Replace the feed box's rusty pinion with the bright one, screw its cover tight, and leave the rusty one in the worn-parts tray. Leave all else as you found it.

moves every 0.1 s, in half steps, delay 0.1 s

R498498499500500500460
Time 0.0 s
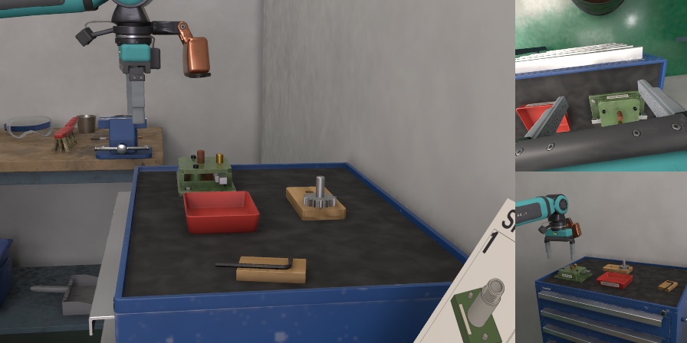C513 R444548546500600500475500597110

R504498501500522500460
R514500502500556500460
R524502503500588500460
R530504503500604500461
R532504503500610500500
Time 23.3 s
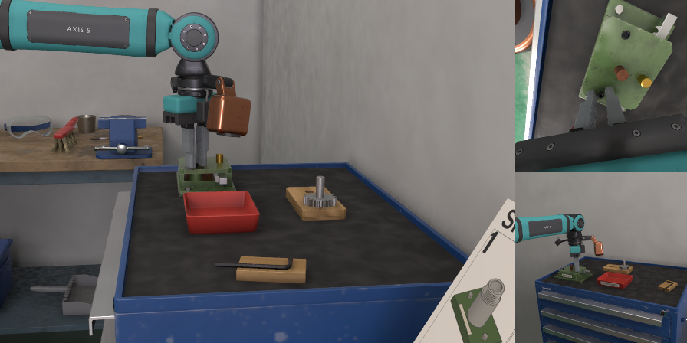C513 R471571549500600500581500559016

R498496501500644500500
R498496501500644500500
R498496499499642502500
R498498499499642502500
R498498499499642502500
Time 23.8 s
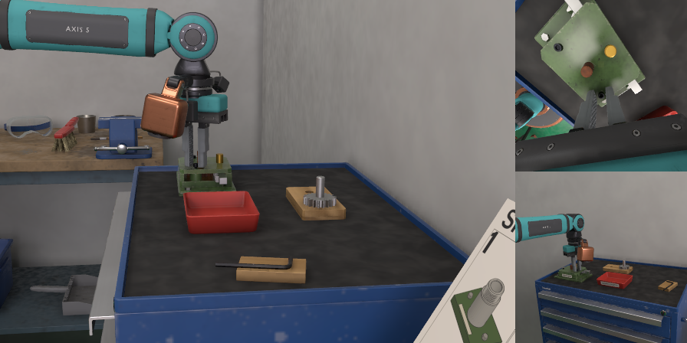C513 R471570549501600500592500461016

R498498501500636500500
R498498501500598500500
R498498501500546500484
R498498499500474500500
R498498501500414500500
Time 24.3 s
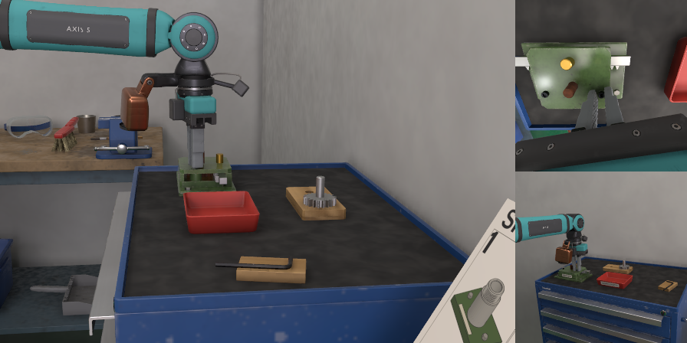C513 R471570549500600500534500406009

R498498501500376500500
R498498501500360500500
R498498501500358500500
R498498501500356500500
R498498501500356500500
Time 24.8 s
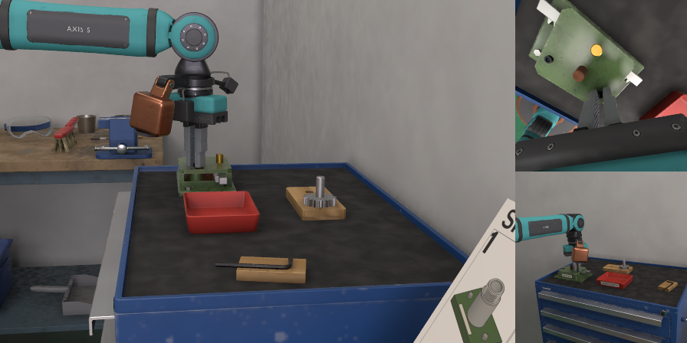C513 R471570549500600500590500457009

R498498501500356500500
R498498501500356500500
R498498501501358498500
R498498501501358498500
R498498501501358498500
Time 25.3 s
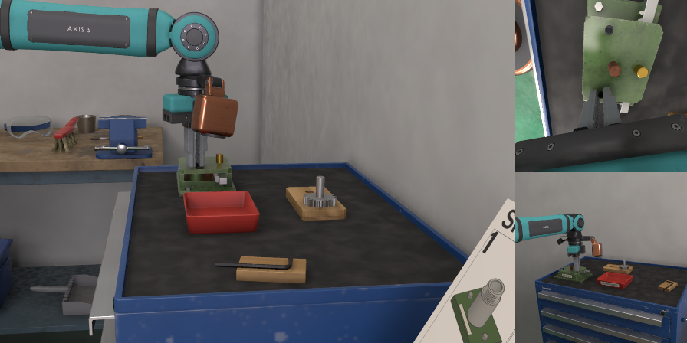C513 R471570549500600500583501555009

R498498501500356500500
R498498501500356500500
R498498501500356500500
R498498501502356501500
R498498501502356501500
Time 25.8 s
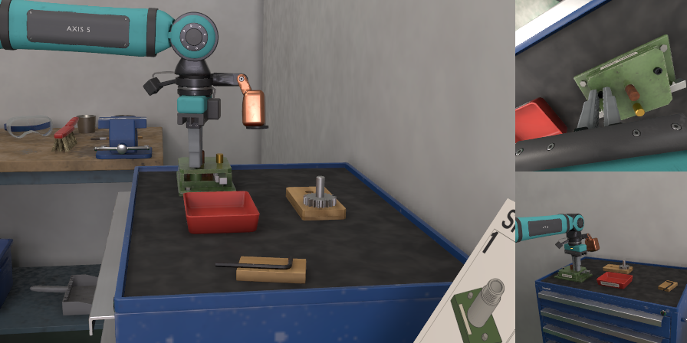C513 R471570549500600499496501600009

R498498501502358501500
R498498501502358501500
R498498501500358500500
R498498501500356500500
R498498501500356500500
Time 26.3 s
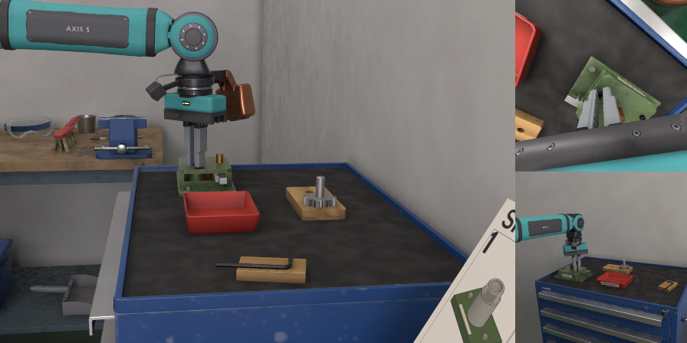C513 R471570549500600500413501548009

R498498501499356502500
R498498501499356502500
R498498501499356502500
R498498501500356500500
R498498501500358500500
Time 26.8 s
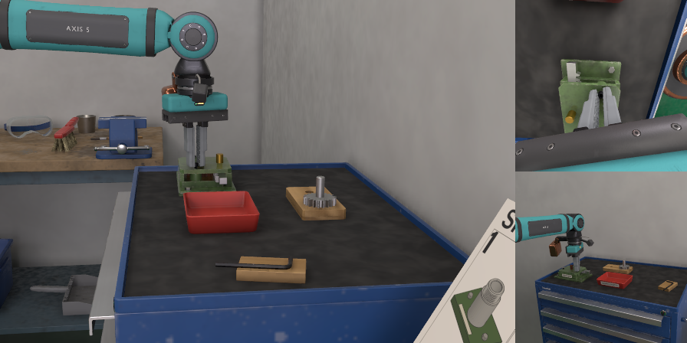C513 R471570549500600500414500450009

R498498501500364500500
R498498501499402502500
hold
hold
R498498501500496500500
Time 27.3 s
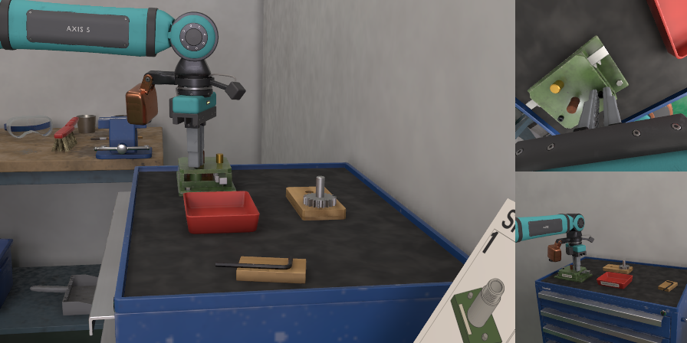C513 R471570549500600500478500402009

hold
hold
R498498501500546500510
R498498501500592500508
R498498501500628500500
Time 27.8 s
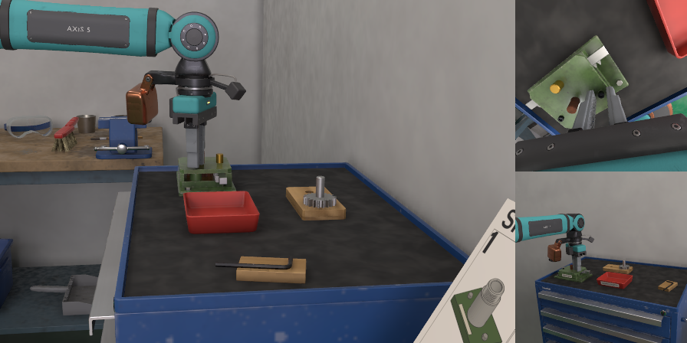C513 R471570549500600500469500405019

R498498499500640500500
R498498499500642500500
R498498499500644500500
R498496501501644498500
R498496501501644498500
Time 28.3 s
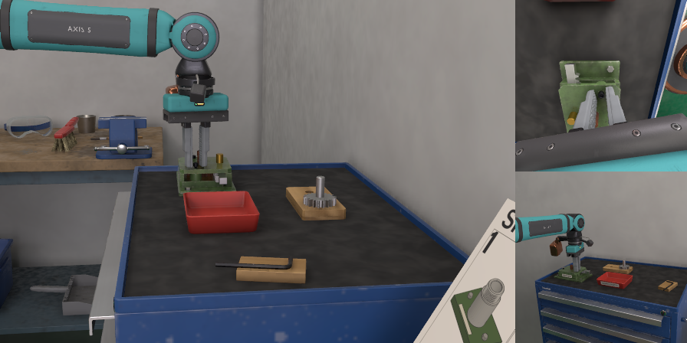C513 R471570549499600500403499474017

R498496501501644498500
R498498499500644500500
R498498499500642500500
R498498499500642500500
R498498501500642500500
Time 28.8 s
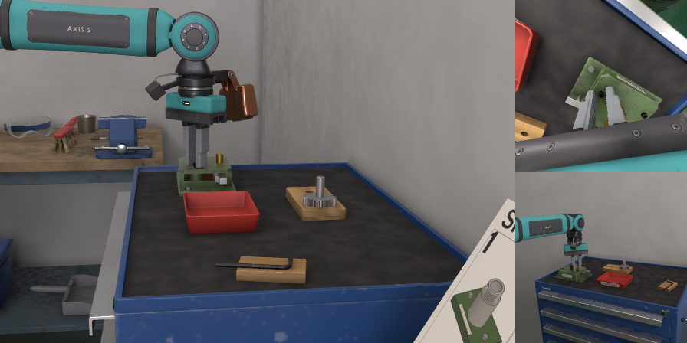C513 R471570549500600500428500569017

R498498501500644500500
R498498501498644499500
R498498499498644499500
R498496499498644499500
R498496501500644500500
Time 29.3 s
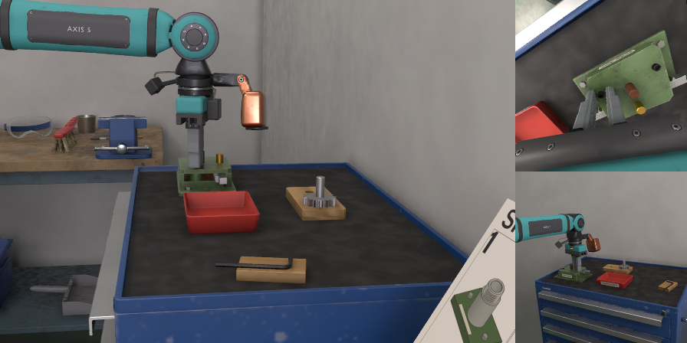C513 R471570549500600500522500597017

R498496501500644500500
R498498501500642500500
R498498499500642500500
R498498499500642500500
R498498501500644500500
